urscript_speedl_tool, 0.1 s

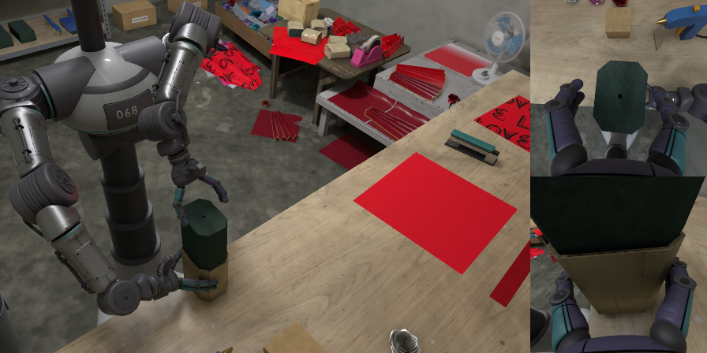R -84 762 558, 75 24 61, 63 0 -78, 83, tips 0 -53 94, 8 52 95, -8 52 95. L -71 602 568, 42 83 -37, -76 11 -64, 73, tips 0 43 96, 8 -41 97, -8 -42 97. Camera 827, 4 67 74, 100 -7 0

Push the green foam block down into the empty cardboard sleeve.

speedl(in_tool([0.000, 0.000, 0.000, 0.00, 0.00, 0.00]), a=5) # right
rq_move(12) # right
set_thumb([0.000, 0.062, 0.021]) # right
set_index([0.000, -0.056, 0.027]) # right
set_middle([0.000, -0.058, 0.018]) # right
speedl(in_tool([0.000, 0.000, 0.000, 0.00, 0.00, 0.00]), a=5) # left
rq_move(31) # left
set_thumb([0.000, 0.000, 0.000]) # left
set_index([0.000, 0.000, 0.000]) # left
set_middle([0.000, 0.000, 0.000]) # left
